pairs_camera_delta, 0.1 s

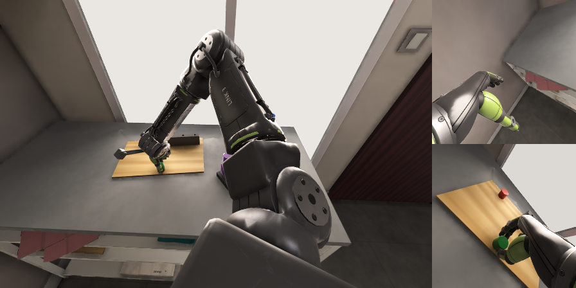R -229 86 710, 0 76 65, -31 -62 72, 26, tips 15 26 124, 24 67 125, 7 67 125, -10 40 64, -21 39 58. L -546 205 278, 0 75 66, 89 30 -35, 96, tips 15 12 123, 21 -106 124, 4 -106 125, -13 -107 122, -28 -104 102. Base. Head -63 41. Camera 570, 0 -75 -66

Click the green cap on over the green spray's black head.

R: position x=+0 y=+0 z=+0 grip=-15 thumb thumb_x=+1 thumb_y=+14 thumb_z=-4 index index_x=-1 index_y=-8 index_z=-2 middle middle_x=-1 middle_y=-8 middle_z=-3 ring ring_x=+0 ring_y=+0 ring_z=-3 little little_x=+1 little_y=+0 little_z=-2 | L: position x=+0 y=+0 z=+0 | base forward=+0 left=+0 turn_left=+0.0 | head pan=+0.1 tilt=+0.0
